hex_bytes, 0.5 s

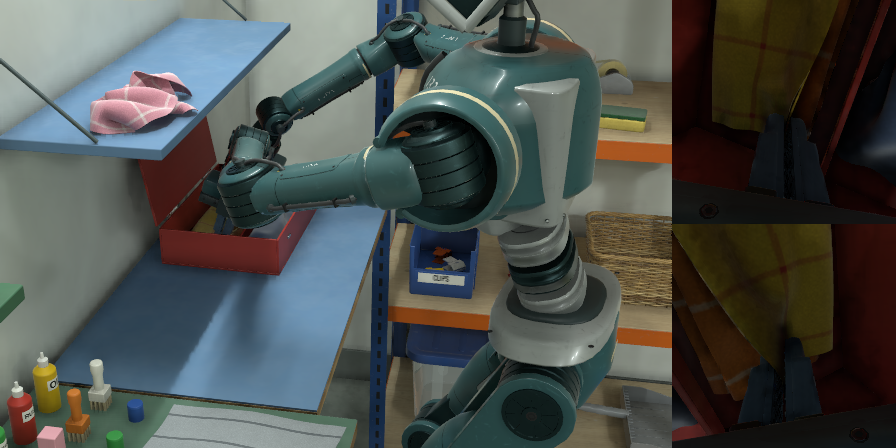R -196 766 1782, -37 90 23, -90 -41 16, 5. L -214 756 1561, -31 94 16, 93 34 -18, 3. Base. Camera 799, 0 42 91, 100 0 0

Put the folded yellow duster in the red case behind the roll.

80382F7F1800800800D718047D07F2800800800D77800800800
